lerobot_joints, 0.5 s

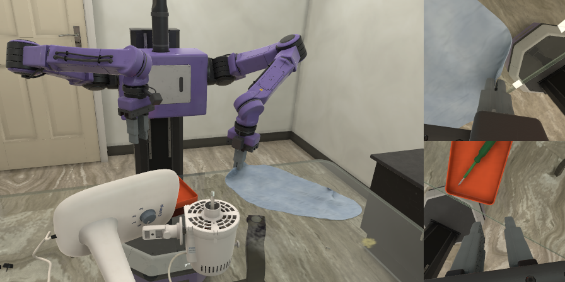R joints 117 42 78 109 75 109 -12, 452 -130 923, 0 0 -100, 66 -75 0, 29. L joints 126 46 44 115 -46 -76 26, 438 191 788, -8 -6 -99, -74 -67 11, 2. Torso joints 608. Camera 1363 -193 1300, -88 27 -40, 28 96 3
{"right_j1.pos": 116.5, "right_j2.pos": 42.3, "right_j3.pos": 78.0, "right_j4.pos": 108.8, "right_j5.pos": 75.2, "right_j6.pos": 108.9, "right_j7.pos": -12.2, "right_grip.pos": 31, "left_j1.pos": 125.7, "left_j2.pos": 45.6, "left_j3.pos": 44.2, "left_j4.pos": 114.6, "left_j5.pos": -45.9, "left_j6.pos": -75.7, "left_j7.pos": 25.8, "left_grip.pos": 2, "t1.pos": 608.3}

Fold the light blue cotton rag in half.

{"right_j1.pos": 116.5, "right_j2.pos": 42.3, "right_j3.pos": 77.9, "right_j4.pos": 108.8, "right_j5.pos": 75.2, "right_j6.pos": 108.9, "right_j7.pos": -12.2, "right_grip.pos": 31, "left_j1.pos": 114.2, "left_j2.pos": 45.2, "left_j3.pos": 48.7, "left_j4.pos": 86.6, "left_j5.pos": -13.7, "left_j6.pos": -95.6, "left_j7.pos": 4.6, "left_grip.pos": 0, "t1.pos": 608.3}
